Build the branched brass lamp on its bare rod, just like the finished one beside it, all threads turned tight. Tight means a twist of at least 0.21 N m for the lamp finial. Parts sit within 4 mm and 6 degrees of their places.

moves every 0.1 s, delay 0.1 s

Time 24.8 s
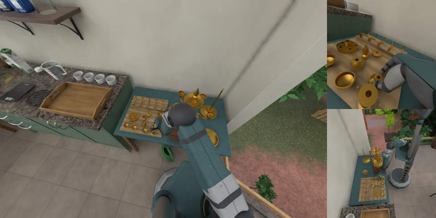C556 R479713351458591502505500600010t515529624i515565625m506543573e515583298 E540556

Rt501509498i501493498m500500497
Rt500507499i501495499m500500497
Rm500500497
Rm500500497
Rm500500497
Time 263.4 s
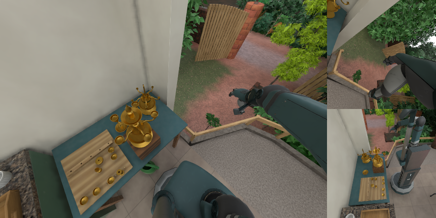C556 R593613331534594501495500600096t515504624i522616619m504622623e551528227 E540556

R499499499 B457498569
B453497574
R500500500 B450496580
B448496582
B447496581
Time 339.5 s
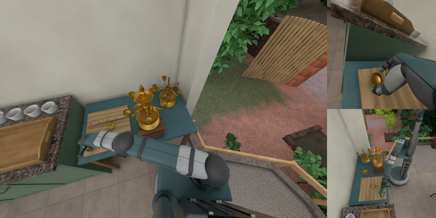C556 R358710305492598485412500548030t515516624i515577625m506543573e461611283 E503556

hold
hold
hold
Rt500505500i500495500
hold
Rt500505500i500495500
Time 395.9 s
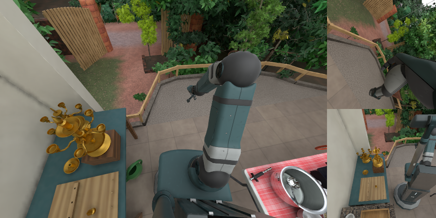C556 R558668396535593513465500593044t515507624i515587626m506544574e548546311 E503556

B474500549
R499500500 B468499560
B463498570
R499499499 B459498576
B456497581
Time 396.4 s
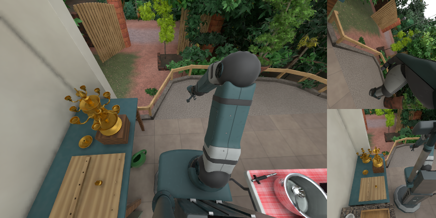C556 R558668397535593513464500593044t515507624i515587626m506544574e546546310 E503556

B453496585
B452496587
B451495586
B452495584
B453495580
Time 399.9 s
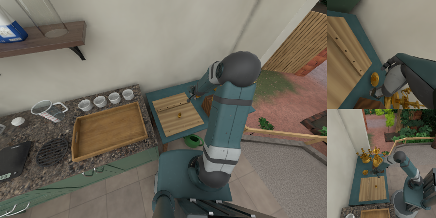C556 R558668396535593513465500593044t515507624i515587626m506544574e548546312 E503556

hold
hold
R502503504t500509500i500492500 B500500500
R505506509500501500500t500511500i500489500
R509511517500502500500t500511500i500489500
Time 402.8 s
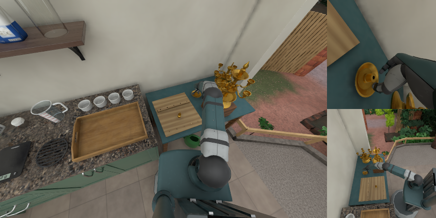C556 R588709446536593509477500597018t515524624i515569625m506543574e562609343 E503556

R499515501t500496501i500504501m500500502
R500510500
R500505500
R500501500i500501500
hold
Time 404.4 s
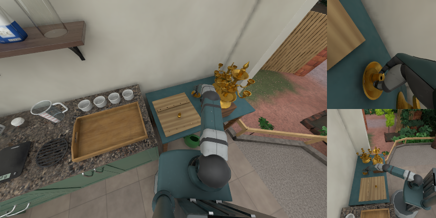C556 R587715446536593509477500597010t515528624i515563625m507543572e562615343 E503556

Rm500500497
Rm500500497
hold
R500498500t501517495m500500497
R500494500
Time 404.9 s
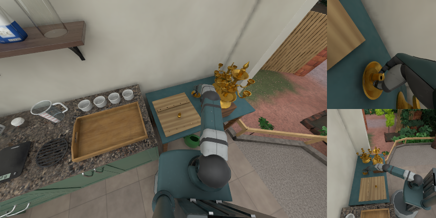C556 R587715446536593509477500597010t516529624i516564625m507544567e562615343 E503556

R500488500m500500497
R498481498500499500500
R495478495
R487480486500498499500m500501498
R479483475500497499500
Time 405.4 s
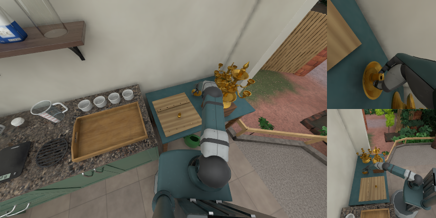C556 R584707443537593510475500597010t516529624i516564625m507544564e561603342 E503556

R475479465500497500500
R476472457
R478466453499498501500
R479462453
R479461453499498501500
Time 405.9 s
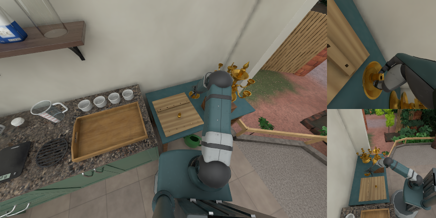C556 R573694423536593512471499596010t516529624i516564625m507545563e557579336 E503556

R479462452499498500500
R480463453499497500500
R480464455499497500500
R483469461499498500500
R486475468499498500500
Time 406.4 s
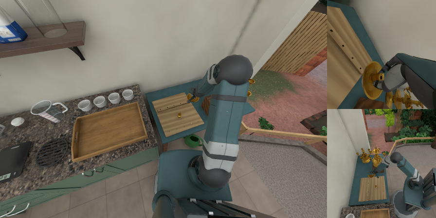C556 R561674399535593513466499594010t516529624i516564625m507545563e551552319 E503556

R491483479
R494489488
R497494495499500500500
hold
hold
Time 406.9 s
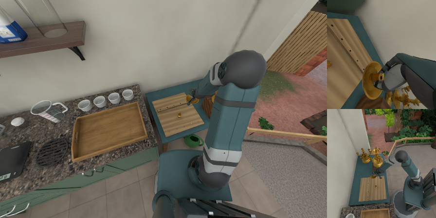C556 R558667390535593513465500593010t516529624i516564625m507545563e548544309 E503556

hold
hold
R500499500500500500500 B499500497
B494500489
B488500477
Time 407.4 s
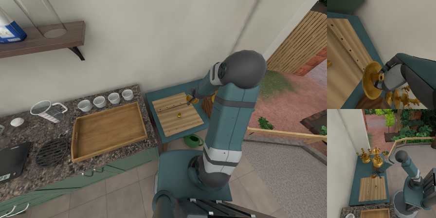C556 R558668390535593513465500593010t516529624i516564625m507545563e548544308 E503556

R501498498 B481501464
B476501453
R501499499 B471501445
B467502438
B464502430
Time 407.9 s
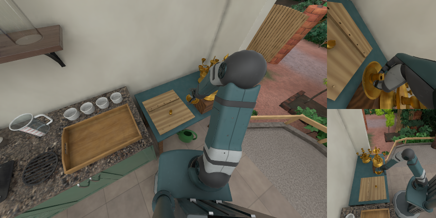C556 R558668390535593513465500594010t516529624i516564625m507545563e547544310 E503556

R501498499 B462503427
B461503424
B461503424
B462503427
B463502431
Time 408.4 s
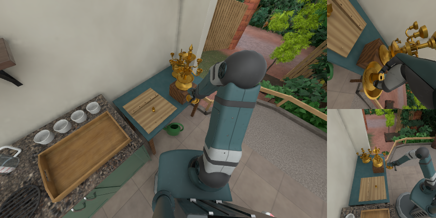C556 R558667390535593513465500594010t516529624i516564625m507545563e546544311 E503556

B467502437
B471502444
B476501452
B481501464
R499499500 B487501475
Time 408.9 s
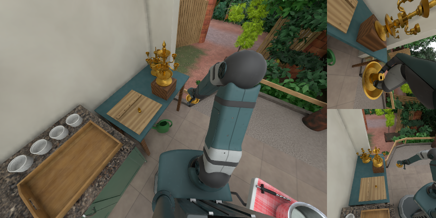C556 R558667390535593513465500594010t516529624i516564625m507545563e548544309 E503556

B494501487
R499500500 B500501493
B506500488
B512500477
R502499501 B518500465
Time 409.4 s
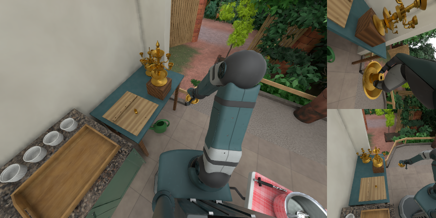C556 R558667390535593513465500593010t516529624i516564625m507545563e548544309 E503556

B524500454
B529499444
B532498436
R501499500 B536498430
B539497426
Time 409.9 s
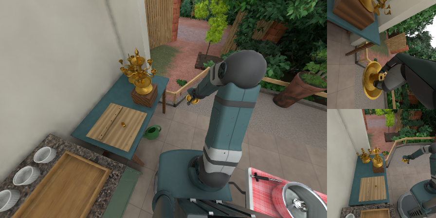C556 R558667390535593513465500594010t516529624i516564625m507545563e548544309 E503556

R501499500 B541497421
B543497419
B544496419
B543496418
B542496422
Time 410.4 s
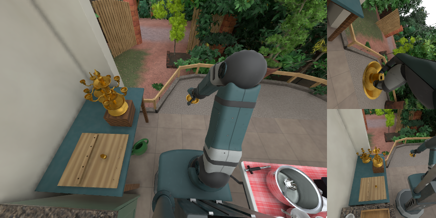C556 R558667390535593513465500594010t516529624i516564625m507545563e546544306 E503556

B540497427
B537497434
B533497440
B529498447
R500499499 B524498458
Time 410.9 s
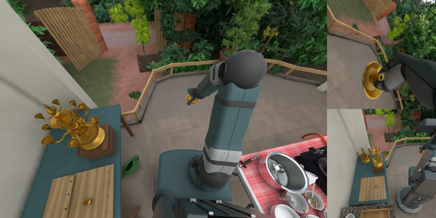C556 R558668390535593513465500594010t516529624i516564625m507545563e547544307 E503556

B519498467
R499498499 B513499477
B507499488
R499498499 B503499498
B503499505
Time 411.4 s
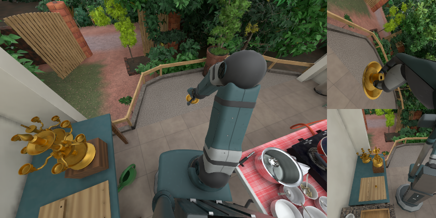C556 R558668390535593513465500594010t516529624i516564625m507545563e548544308 E503556

B506499513
B510499521
B514499529
R499499500 B518500537
B521500545
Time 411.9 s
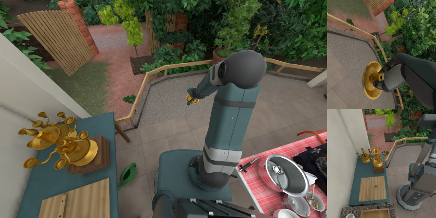C556 R558667390535593513465500594010t516529624i516564625m507545563e549544308 E503556

B524500551
R499499500 B527501558
B530501566
B533502571
B535502576
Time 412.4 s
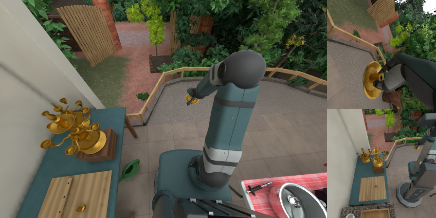C556 R557667390535593513464500593010t516529624i516564625m507545563e549544307 E503556

B537503579
B539503582
B540503584
R499499500 B541504586
B542504588
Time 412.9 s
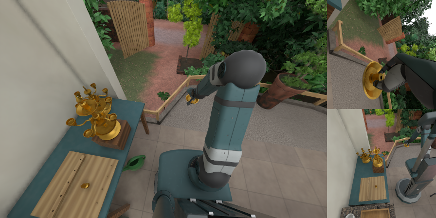C556 R557668390535593513464500593010t516529624i516564625m507545563e548544309 E503556

B543504587
B543504587
B543505586
B542504584
B541504579
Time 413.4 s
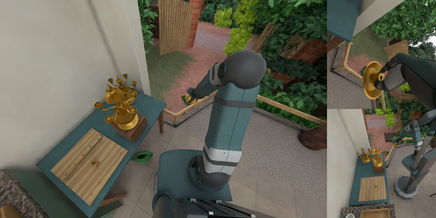C556 R557667390535593513464500593010t516529624i516564625m507545563e548544309 E503556

B539504577
B538504574
B536504569
B534503564
B532503559
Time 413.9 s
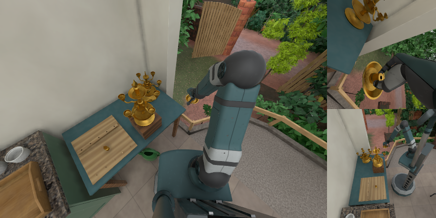C556 R557668390535593513464500593010t516529624i516564625m507545563e548544308 E503556

B529503555
R500499500 B526503550
B523502542
B520502536
B516502530
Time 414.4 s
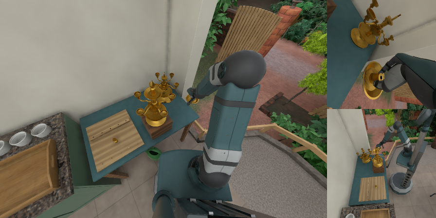C556 R557667390535593513464500593010t516529624i516564625m507545563e549544308 E503556

R500498499 B513502525
B509502518
R501499499 B505502511
hold
hold
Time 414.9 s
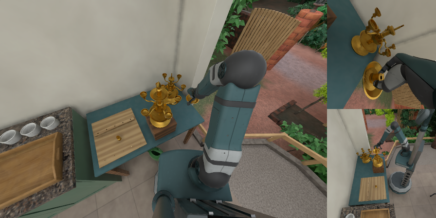C556 R558668390535593513465500594010t516529624i516564625m507545563e548544308 E503556

hold
hold
hold
hold
hold
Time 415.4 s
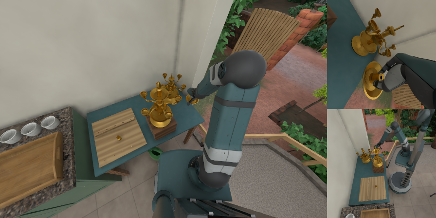C556 R558668390535593513465500593010t516529624i516564625m507545563e548544309 E503556

hold
hold
hold
R500496503 B500500500
R501492508
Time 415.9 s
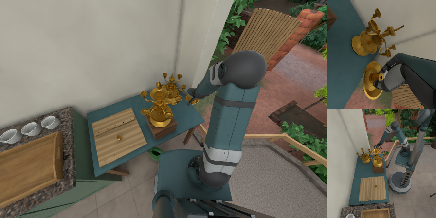C556 R558667391535593513465500593010t516529624i516564625m507545563e548544309 E503556

R500485516
R498478523500499500500
R493470530500498500500
R488464535500497500500
R480461536501495500500
